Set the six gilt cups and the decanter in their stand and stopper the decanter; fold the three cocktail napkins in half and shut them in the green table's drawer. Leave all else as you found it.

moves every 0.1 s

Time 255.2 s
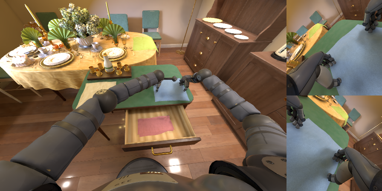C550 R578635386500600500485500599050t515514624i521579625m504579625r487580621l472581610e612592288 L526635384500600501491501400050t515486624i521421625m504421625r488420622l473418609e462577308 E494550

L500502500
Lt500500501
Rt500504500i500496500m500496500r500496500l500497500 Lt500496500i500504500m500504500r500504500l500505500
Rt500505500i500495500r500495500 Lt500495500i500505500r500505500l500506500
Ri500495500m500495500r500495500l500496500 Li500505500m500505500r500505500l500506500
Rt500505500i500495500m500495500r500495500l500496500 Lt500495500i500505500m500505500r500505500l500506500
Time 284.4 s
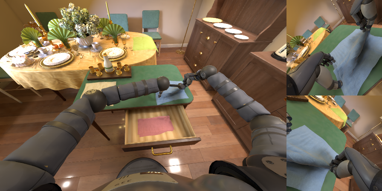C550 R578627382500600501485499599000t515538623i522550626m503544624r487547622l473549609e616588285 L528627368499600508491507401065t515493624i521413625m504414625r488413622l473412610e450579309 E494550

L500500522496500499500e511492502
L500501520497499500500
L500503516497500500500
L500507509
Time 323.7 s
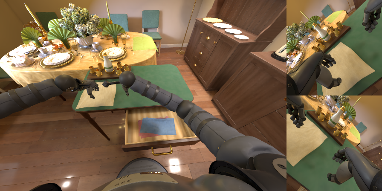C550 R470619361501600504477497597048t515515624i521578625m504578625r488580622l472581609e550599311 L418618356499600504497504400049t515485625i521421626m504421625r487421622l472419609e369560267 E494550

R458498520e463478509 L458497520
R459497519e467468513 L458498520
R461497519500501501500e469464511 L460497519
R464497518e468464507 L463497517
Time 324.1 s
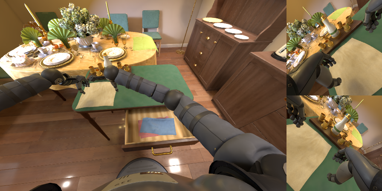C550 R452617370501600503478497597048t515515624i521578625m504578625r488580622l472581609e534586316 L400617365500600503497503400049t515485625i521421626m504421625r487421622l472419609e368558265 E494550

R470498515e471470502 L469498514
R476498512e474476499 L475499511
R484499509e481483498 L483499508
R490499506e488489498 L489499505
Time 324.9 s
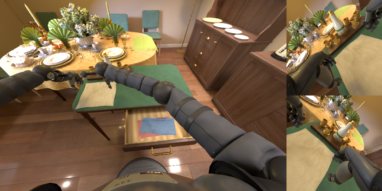C550 R441617375500600504478496597048t515515624i521578625m504578625r488580622l472581609e521573315 L389617370499600504498503400049t515485625i521421626m504421625r487421622l472419609e369558267 E494550

hold
hold
R500503500 L500502499
R500509500e500509500 L500509499e500509500
R500517499e500518500 L501517500e500518500
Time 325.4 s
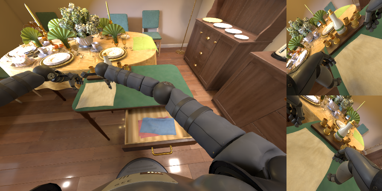C550 R441617375500600504478496597048t515515624i521578625m504578625r488580622l472581609e521573315 L389617370499600504497504400049t515485625i521421626m504421625r487421622l472419609e369558267 E494550

R500522500e500522500 L500522501e500522501
R500523501e500522500 L500523501e500522501
R500521500e500522500 L500521500e500522500
R500515499e500518501 L501515499e500518500
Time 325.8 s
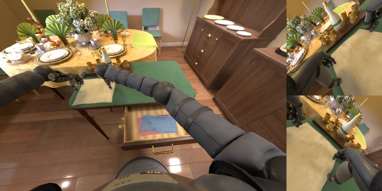C550 R441618375500600504478497597048t515515624i521578625m504578625r488580622l472581609e521574315 L389617370499600503497503400049t515485625i521421626m504421625r487421622l472419609e369558267 E494550

R500506500 L500507499
L500501500
hold
hold
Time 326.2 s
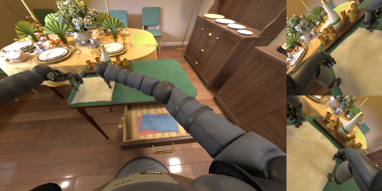C550 R441616375500600504478496597048t515515624i521578625m504578625r488580622l472581609e521573315 L389616370499600504498504400049t515485625i521421626m504421625r487421622l472419609e369558267 E494550

hold
R500503500 L500503500
R501506499e502499501 L501505499
R501507499e502499501 L501506499
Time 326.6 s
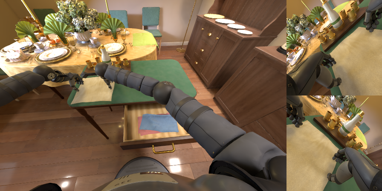C550 R441618375500600503478497597048t515515624i521578625m504578625r488580622l472581609e521573315 L389618370499600504497504400049t515485625i521421626m504421625r487421622l472419609e369558267 E494550

R501506500e502498501 L501507499500499499500
R500506500e501497501 L500507500
R500506500e501497501 L500506500
R500506500e501499500 L501506500
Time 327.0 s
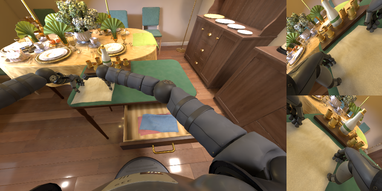C550 R441621375500600504478496597048t515515624i521578625m504578625r488580622l472581609e522572316 L389621370500600503498503400049t515485625i521421626m504421625r487421622l472419609e369559267 E494550

R501505500e502499500 L501505500
R501506500 L500505500
hold
L499505500
Rt500498501 Lt502500500
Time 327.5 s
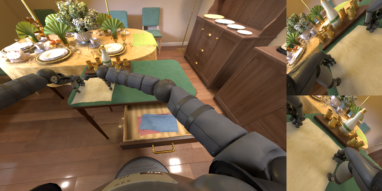C550 R441621375500600503478497597048t515516624i521578625m504578625r488580622l472581609e521571317 L389621370500600504498504400049t514485624i521421626m504421625r487421622l472419609e369559268 E494550

hold
hold
R500506502t500507500i500492500m500492500r500492500l500492500 L499505502t502492500i500509500m500508500r500509500l500508500
R499506503t500502500i500499500m501500500r500494500l500494500e499497500 L499505503t501498500i500502500m500501500r500506500l500506500
R499506504t500512498i500495499m500498499r500494500l500495500e499496500 L499505504t502487499i500505499m500502500r500505499l500505500
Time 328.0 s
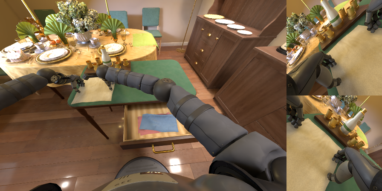C550 R441621376500600503478497597044t515516625i521575625m504575625r488574622l472575609e521570317 L389621371500600503498503400045t514485624i521425626m504425625r487427622l472425609e369559269 E494550

R500506506t500503500i500495500m500495500r500495500l500496500e499497500 L499505505t502475496i500509498m500504499r500503499l500503500
R500506507500500500500t501501500i500496500m500496500r500495500l500495500 L500505506500500500500t503467492i500514497m500508498r500502500
R500506507i500497501m500496501r500496500l500495500 L500505506t503472492i500513497m500508498r500503500l500504500
R500506506i500496501m500496501 L500503505t502484494i499510497m500508498r500506500l500506500
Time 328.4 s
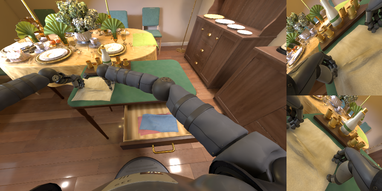C550 R441621377500600502478498597045t515511625i521570626m504571625r488568622l472570609e520569316 L389622372500600503498503400002t517453617i521440622m504432623r487430622l472429609e370560270 E494550

R500506505t500503500i500496500l500499500 L500502504t501493498i499507499m500507500r500507500l500506500
Rt501516499i500495499m500498499r500497500l500497500 Lt500499501i500504500r500506500l500505500
Rt502529496i500490497m500496498r500496500 Lt499503502i500502500r500505500l500504500
Rt503538492i500487496m500494497l500497500 Lt499505503i500501500r500504500l500505500
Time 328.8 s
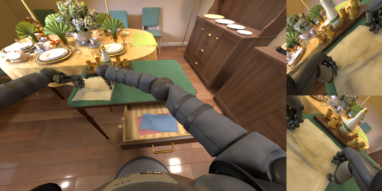C550 R441621378500600502477498597028t515521624i521561624m504566624r488565622l472567609e519569316 L389622373500600504498504400000t517453618i521442623m504437623r487438621l472435609e370560271 E494550

Rt503534491i500489496m500493498r500497500l500497500 Lt499507504i500500501m500501501r500504500
Rt499497501i500505502m500502501r500501500l501500500 Lt499508503i500498501
Rt499495503i500503502m500500502r500495500l500495500 Lt499507503i500497502r500502500l501502500
Rt500500501i500499501m500499501 L499502499t499507502r500502500l501502500
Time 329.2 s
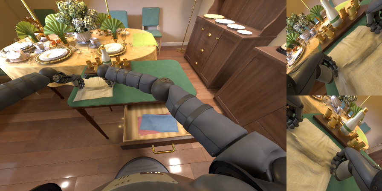C550 R441622378500600503478497597009t516536621i521558624m504563624r488562622l472563609e519569316 L389622373500600504498504400005t516459622i520442624m504438624r487441622l472439609e370560271 E494550

Rt500502500i500498500r500494500l500495500 Li500498501
Rt500499501m500498501r500496500l500496500 Lt499506502m500500501l500501500
R500503500t499496502i500500501
Rt499495502i500501501r500498500 Lt499505502i501497501
Rt499495502l500499500 Ll500501500
R500503499i500501501r500498500l501498500 Lr500501500
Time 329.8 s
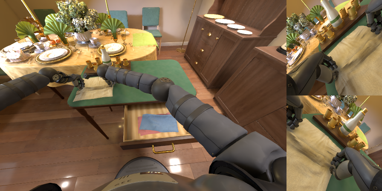C550 R441621378499600504478496597007t516537622i521556624m504561625r488556622l472558609e519569316 L389621373500600504498504400008t516462623i521440625m504439625r487443621l472441609e370560270 E494550

R500501499t499495502 L499500499499500500500
R500498500499500500500r500498500 L499498499498500500500
R500496500498500500500m500498500l500499500 L499495500
R500493500r500498500l500498500 L500492501499500500500
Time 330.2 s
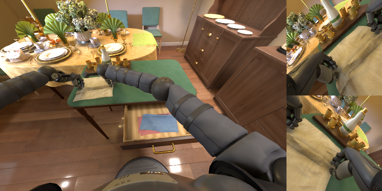C550 R441620378500600502478498597011t515532624i521557625m504560625r488554622l473556609e519568315 L389620372500600502498502400012t515466624i521439625m504438625r487444621l472441609e371559270 E494550

R500492500499500500500i500499500 L501491500m500501500
R500492501499500500500t500494500i500510500m500507500r500515500l500510500 L501492500499500500500t500508500i500494500m500495500r500492500l500490500
R500493501499500500500 L500493501t500507500
R500494501t500496500r500511500 L500495501499500500500r500491500l500491500
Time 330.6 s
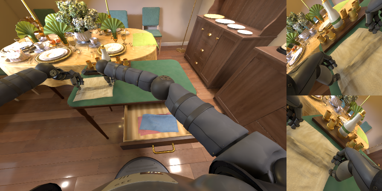C550 R441617378500600500478500597023t515527624i521565625m504565625r488566622l473564609e518567316 L389617373500600500498500400023t515472624i521434625m504434625r487437621l472433609e371558271 E494550

Rl500507500 L500497500r500495500
hold
hold
hold
R499500501t500495500i500505500m500506500r500506500l500505500 L501499500t500506500i500495500m500495500r500494500l500495500
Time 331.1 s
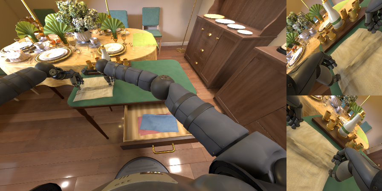C550 R441617379500600500478500597025t515527624i521567625m504566625r488567622l472569609e518566316 L389616373500600500498500400025t515473624i521433625m504433625r487433621l472431610e371558271 E494550

R499499502t500489500i500511500m500511500r500511500l500511500 L501499499t500511500i500489500m500489500r500489500l500489500
R499498503 L502499498
R499499503 L502499498
R498499503
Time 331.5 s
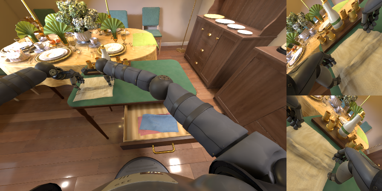C550 R440616380500600500478500597046t515517624i521577625m504577625r488578622l472580610e516566315 L390616372500600500498500400045t515483624i521422625m504423625r487422622l472420610e371558271 E494550

L501499499
hold
R500500501
hold
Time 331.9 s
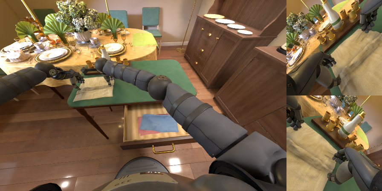C550 R440616380500600500478500597047t515516624i521578625m504577625r488578622l472580609e515565314 L390616372500600500498500400047t515484624i521422625m504422625r487422622l472420610e370558270 E494550

hold
hold
R500502501500499500500 L501503499
R501505501500498500500 L501505498
R500507501500498500500 L501507498
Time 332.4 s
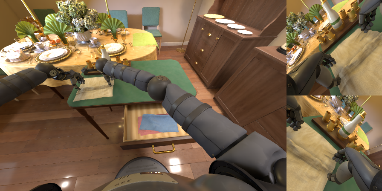C550 R440617381500600500476500597047t515516624i521578625m504577625r488578622l472580609e515566314 L390617372500600500498500400047t515484624i521422625m504422625r487422622l472420610e370558270 E494550

R500507502500498500500 L501507499
R500506502500498500500 L501507499501500500500
R500506502500498500500 L501506499
R500506502500498500500 L500506498
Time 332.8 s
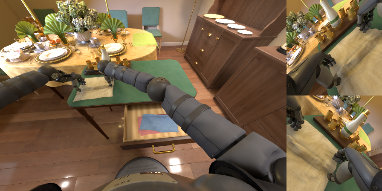C550 R440620382500600500473500596047t515516624i521578625m504577625r488578622l472580609e514567313 L391620371500600501498501400047t515484624i521422625m504422625r487422622l472420610e370559270 E494550

R500506502500498500500 L501506499
hold
hold
hold
hold
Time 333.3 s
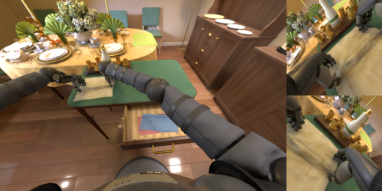C550 R440621382500600500472500596047t515516624i521578625m504577625r488578622l472580609e514568313 L391621371500600501498501400047t514484624i521422625m504422625r487422622l472420610e370560270 E494550

R501502499t500505500i500496500m500497500r500495500l500497500 Lt501496500i500504500m500504500r500504500l500503500
R501502498t500508500i500492500m500493500l500493500 Lt501493500i500508500m500507500r500507500l500507500
R501502498t501511499i500495500m500498500r500495500l500495500 Lt501489499i499505500m500503500r500505500l500505500
R501502499t502522495i500491498m500495499r500496500l500495500 L500502500t502478496i499509499m500505499r500504500l500505500
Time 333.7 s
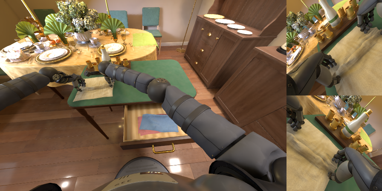C550 R440621381500600500472500596035t515522624i521572625m504573625r488573622l472575609e515568314 L391621371500600501498501400033t515476624i521428625m504427625r487428622l472425610e370560270 E494550

R501502499t503530491i500487497m500493498r500496500l500496500 Lt503472492i499513497m500508498r500504500l500504500
R501502498i500488497m500492498r500496500l500496500 L499501499t502477493i500513497m500509498r500505500l500505500
R501501497t501513496i500491498m500492499r500495500l500495500 Lt501486495i500511497m500509498r500506500l500506500
R501500497i500495499m500493499r500494500l500495500 Lt500497499i500505499r500506500l500506500
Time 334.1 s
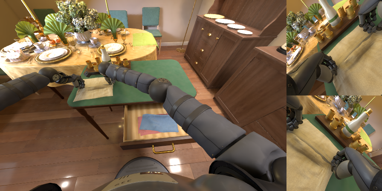C550 R440622380500600500472500596000t517547617i521560623m504565623r488567622l472569610e516568314 L391622371500600501498501400000t517451617i521441622m504436623r487434622l472432610e370560269 E494550

Rt500500502i500496500m500496500r500495500l500495500 Lt498522507i500492503m500497502r500499500l500499500
Rt499496503i500497500m500498501r500495499l500495500
Rt499492504i500499501r500496500l500496500
Rt499492503i500501501m500500501r500496500l500496500 Lt499507502i501494502
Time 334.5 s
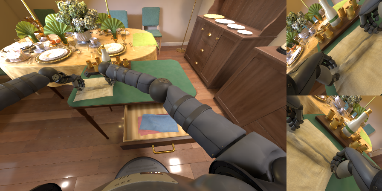C550 R440622380500600500472500596004t516542621i521559624m504562624r488561622l472563610e517569315 L391621371500600501498501400022t515471624i521435625m504433625r487432622l472430610e370560270 E494550

Rt499493503m500500501r500497500 Lt500504501i501495501m500499501
Rt499495502i500502501l501498500 L500500500
Rt499496502i500502501 Lt500503501i500496501
Rt500497501r500499500l500499500 Lt500503501
Rl500499500 Li500499500
Rm500500501r500499500l500499500 Lt500499500i500503500m500502500r500502500l501502500
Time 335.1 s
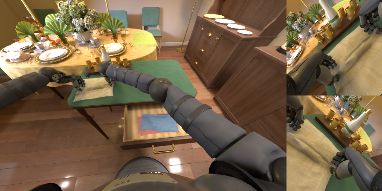C550 R440621380500600500472500596010t516536623i521560625m504562624r488558622l472560610e517569315 L391621371500600501498501400027t515474625i521431626m504432626r487432622l472430610e370560269 E494550

R500499500t500496501i500502501m500501501r500501500l500501500 L500501499t500494500i500507500m500506500r500505500l501506500
R500496500t499492501i500506501m500504501r500507500l500506500 L500501497
R501494500t499490501i500508500m500507500r500510500l500508500e503493503 L500502495t500494500i500509499m500506500r500505500l500505500
R501493499t500491501i500507500m500507500r500510500l501509500e503491504 L500502494t500495500i500510499m500506500r500505500l500506500
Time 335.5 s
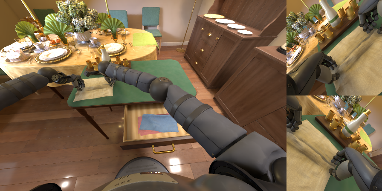C550 R440620380500600500472500596022t515529624i521566625m504565625r488564622l472565610e517567315 L391621370500600501498501400016t515468625i521435627m504438626r487437622l473436610e369560268 E494550

R500494499r500507500l500508500 L499502494t500495500i500509499m500506500r500505500l500506500
R500497500 L499502494t500495499i500508499m500506499r500505500l500506500
L499502495t500494500i500503499m500506500r500505500l500506500
R500499500 L499502496m500506500r500505500l500506500
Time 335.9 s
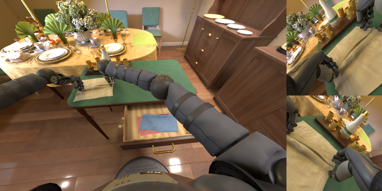C550 R440618380500600500472500596031t515524625i521570625m504570625r488571622l472573610e518566316 L391621368500600501498501400003t515462624i522443626m504446625r487444622l472444610e369560267 E494550

L499502496t500496500m500505500r500505500l500506499
Lt500494500m500501499r500505500l500505499
L500503497t500494500r500506500
hold
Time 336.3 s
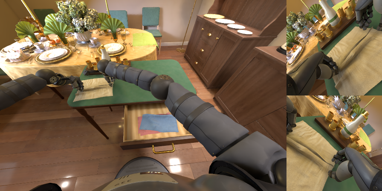C550 R440618380500600500472500596031t515524625i521570625m504570625r488571622l472573610e518566316 L390621367500600501498501400000t515457625i522443626m504448625r487450622l472450609e368559266 E494550

Lt500493497i499505499m501504499
Lt501482492i499512496m501509497
Lt503472487i499517494m501512496
L500502500t503474487i499516493m501511495
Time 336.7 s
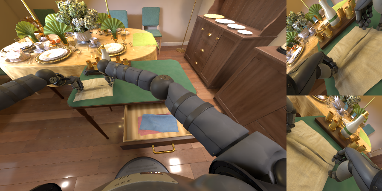C550 R440618380500600500472500596031t515524625i521570625m504570625r488571622l472573610e518566316 L390621366500600501498501400000t515452624i522445625m504450625r487453622l472451609e368559266 E494550

hold
Lm500507496
Lt503477488
hold
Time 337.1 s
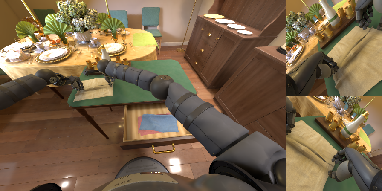C550 R440618380500600500472500596031t515524625i521570625m504570625r488571622l472573610e518566316 L390621367500600501498501400000t515449623i524446625m503453624r487453622l472451609e368560266 E494550

hold
L501499499i496515494
L501497499
L501493500
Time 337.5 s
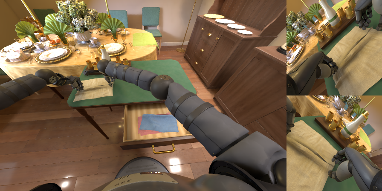C550 R440618380500600500472500596031t515524625i521570625m504570625r488571622l472573610e518566316 L390620366500600501498501400000t514448622i521444626m503453624r487453622l472451609e368559265 E494550

L501491501i499517493
L500491501
L500491500
L501491500t504479489
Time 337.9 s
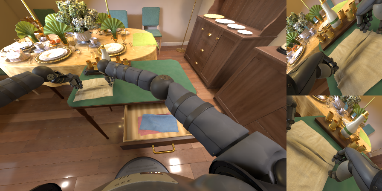C550 R440618380500600500472500596031t515524625i521570625m504570625r488571622l472573610e518566316 L391617366500600501498501400000t514447622i524446626m503453624r487453622l472451609e368558265 E494550

L501491500499500500500t502497498i497507498m501500500r500497500l500497500
L501492500t501502499i498504498m501499500
L501493501t500505500i498503499m501498500r500497500
L501495500t500505500i499502499
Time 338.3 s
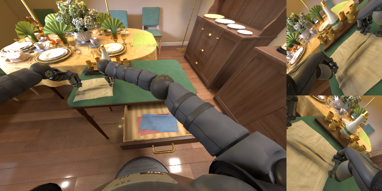C550 R440618380500600500472500596031t515524625i521570625m504570625r488571622l472573610e518566316 L391613367500600500498500400000t515451622i522444626m504453624r487450622l472448609e368557266 E494550

L500498500t499503500i499503499m500498501
Li500503499
Lm499497502
Lt500502501i500502500
hold
Lt500502500
hold
